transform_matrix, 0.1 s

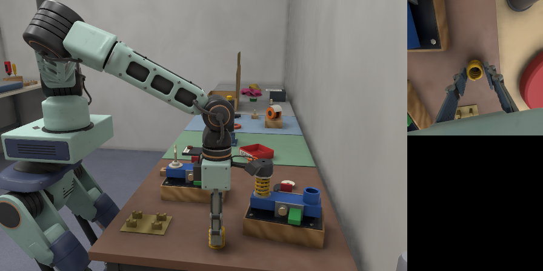R 520 -233 44, 0 0 -100, 9 -100 0, 42. Base. Camera 603 -909 483, -16 94 -29, 99 16 -1
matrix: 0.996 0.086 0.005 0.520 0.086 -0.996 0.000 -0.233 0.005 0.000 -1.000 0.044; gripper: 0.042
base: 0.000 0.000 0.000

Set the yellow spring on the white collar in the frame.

matrix: 0.996 0.086 0.006 0.520 0.086 -0.996 0.000 -0.233 0.006 0.000 -1.000 0.045; gripper: 0.032
